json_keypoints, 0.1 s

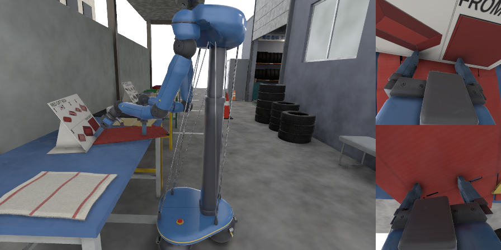R 348 -111 816, 1 1 -100, 19 -98 -1, 94. L 625 -4 832, 63 11 -77, 17 -99 0, 94. Base. Camera 91 1254 1232, -4 -97 -26, -100 3 3
{"right": {"points": [346.7, -111.8, 935.9, 337.6, -54.8, 816.2, 359.4, -166.7, 815.6]}, "left": {"points": [549.1, -16.4, 924.1, 634.9, -59.6, 832.4, 615.6, 52.6, 832.1]}, "base": [0.0, 0.0, 0.000]}

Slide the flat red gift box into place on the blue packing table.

{"right": {"points": [346.4, -112.3, 934.1, 335.9, -55.9, 814.3, 357.7, -167.8, 813.9]}, "left": {"points": [547.4, -12.1, 924.3, 630.2, -34.2, 832.5, 616.4, 38.3, 832.3]}}
